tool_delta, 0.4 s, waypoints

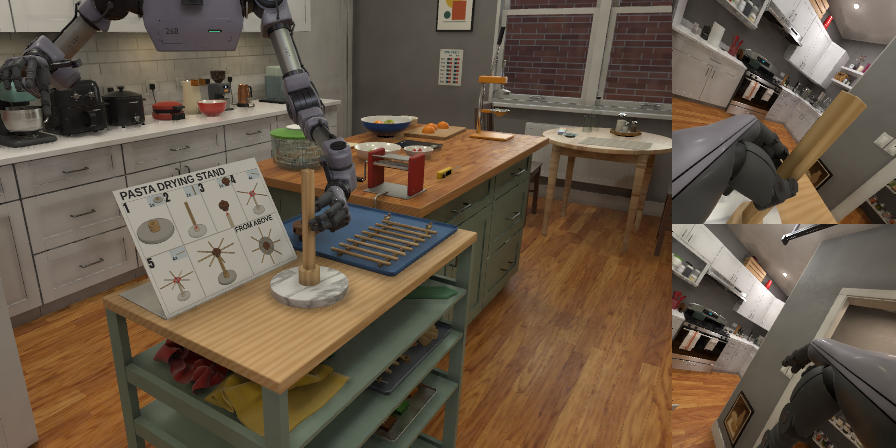R -668 141 1211, 22 78 -58, 8 -61 -79, 96, tips 15 -12 123, 26 105 124, 5 106 125, -16 106 122, -40 102 103. L -59 417 1165, -72 34 -61, -65 1 76, 17, tips 15 -31 124, 22 -62 126, 5 -62 125, -12 -43 55, -28 -40 51. Base. Camera 592, 0 34 94, 100 0 0

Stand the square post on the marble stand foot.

R500500500t500500500i500500500r500500500 L483500506500500500485t502479492i499512496m500509496r500500500l500500500 B500500500
